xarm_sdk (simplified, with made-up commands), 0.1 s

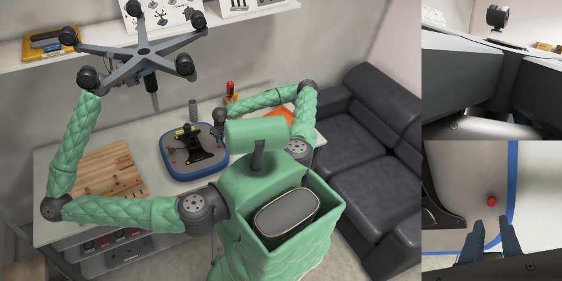R 614 -204 924, 0 0 -100, 2 -100 0, 22. L 532 151 1636, -4 -100 7, -100 4 0, 49. Base. Camera -406 457 2251, 58 -34 -74, -53 -85 -3
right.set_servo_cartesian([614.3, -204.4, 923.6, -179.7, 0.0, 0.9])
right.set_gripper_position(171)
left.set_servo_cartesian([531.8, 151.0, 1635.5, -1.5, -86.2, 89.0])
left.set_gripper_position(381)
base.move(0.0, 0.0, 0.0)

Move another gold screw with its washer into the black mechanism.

right.set_servo_cartesian([612.4, -271.4, 923.8, -179.8, 0.1, 7.8])
left.set_servo_cartesian([531.3, 149.7, 1640.7, -3.4, -86.4, 90.9])
left.set_gripper_position(306)
